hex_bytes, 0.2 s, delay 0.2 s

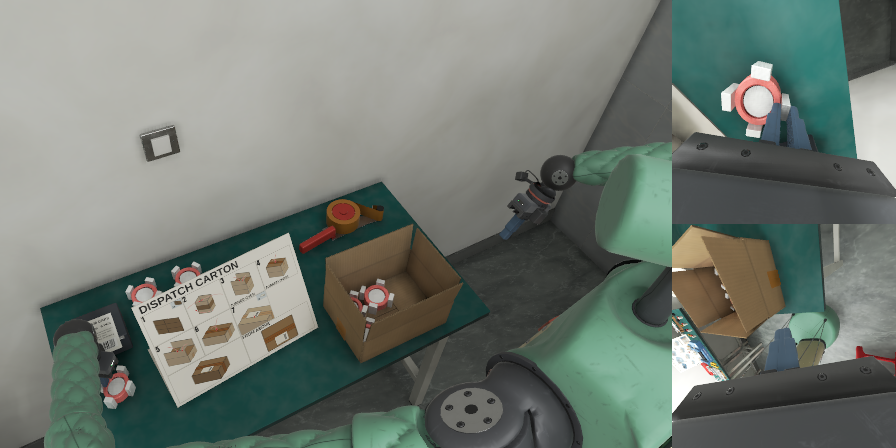R 503 1105 944, -44 87 -23, 76 50 41, 0. L -520 1333 615, 0 100 0, -99 0 10, 10. Base. Camera 1375, 4 75 65, 100 -5 0

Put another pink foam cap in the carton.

800800800800800800FFF7FF80277C800800800EF0800800800
